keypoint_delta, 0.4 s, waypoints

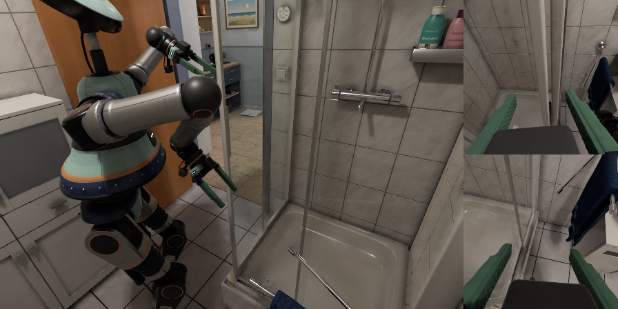R -42 491 626, 61 73 -31, -45 -1 -89, 80. L -89 148 860, 78 50 -36, -42 -1 -91, 67. Camera 1408, -3 48 88, 100 6 0

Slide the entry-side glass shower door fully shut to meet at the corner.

R500500500 L466481543494501488505501511
